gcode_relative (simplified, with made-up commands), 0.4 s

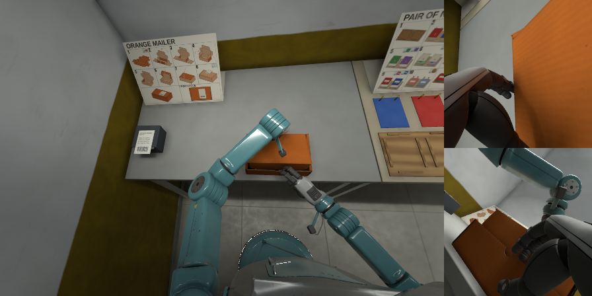R 418 9 884, 58 50 -65, 49 42 76, 44, tips 15 17 124, 21 77 126, 4 74 125. L 572 63 908, 1 40 -92, -62 72 31, 96, tips 12 15 121, 21 -107 123, 4 -108 125. Base. Camera 228 130 1648, 37 16 -91, 5 -99 -15

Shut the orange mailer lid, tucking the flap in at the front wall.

T1 G91 G1 X-8.2 Y-0.8 Z10.9 A0.4 B1.7 C-0.7 S31.4
T1 M100 (thumb) -0.2 8.1 0.0
T1 M100 (index) 0.0 -8.1 0.0
T1 M100 (middle) 1.2 -11.3 -0.1
T2 M100 (thumb) 2.1 -1.2 1.1
